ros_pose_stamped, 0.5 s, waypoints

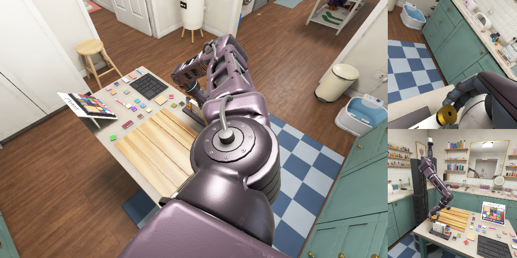R 268 -566 97, -1 0 -100, -97 -24 1, 18, tips 6 24 104, 22 54 106, 5 54 105, -9 36 47, -18 35 43. Base. Head -64 56. Camera 82 -66 706, 24 -50 -83, -90 -44 0
pose: {position: {x: 0.2676, y: -0.5662, z: 0.0970}, orientation: {x: 0.788, y: -0.615, z: -0.002, w: 0.002}}
gripper: {position: 0.0179}
thumb: {thumb_x: 0.0063, thumb_y: 0.0236, thumb_z: 0.1037}
index: {index_x: 0.0215, index_y: 0.0538, index_z: 0.1056}
middle: {middle_x: 0.0050, middle_y: 0.0545, middle_z: 0.1050}
ring: {ring_x: -0.0086, ring_y: 0.0359, ring_z: 0.0468}
little: {little_x: -0.0182, little_y: 0.0347, little_z: 0.0430}
base: {forward: 0.0000, left: 0.0000, turn_left: 0.000}
head: {pan: -1.121, tilt: 0.976}

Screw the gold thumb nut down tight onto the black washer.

pose: {position: {x: 0.2684, y: -0.5691, z: 0.0963}, orientation: {x: 0.962, y: -0.274, z: -0.001, w: 0.000}}
gripper: {position: 0.0258}
thumb: {thumb_x: 0.0088, thumb_y: 0.0195, thumb_z: 0.1041}
index: {index_x: 0.0208, index_y: 0.0573, index_z: 0.1055}
middle: {middle_x: 0.0060, middle_y: 0.0583, middle_z: 0.1051}
ring: {ring_x: -0.0086, ring_y: 0.0354, ring_z: 0.0493}
little: {little_x: -0.0182, little_y: 0.0342, little_z: 0.0455}
base: {forward: 0.0001, left: 0.0001, turn_left: 0.000}
head: {pan: -1.119, tilt: 0.976}
